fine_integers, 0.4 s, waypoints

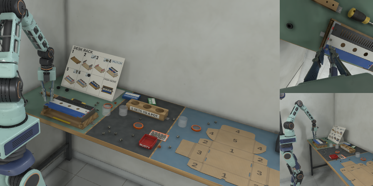R 434 130 103, 0 0 -100, 60 -80 0, 20. Base. Camera -780 -921 962, 83 33 -45, 41 -91 9
43428,12992,10345,29814,9841,-87,2032,0,0,0

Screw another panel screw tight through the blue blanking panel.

46345,15112,10758,24557,19511,-65,2033,3,-9,0
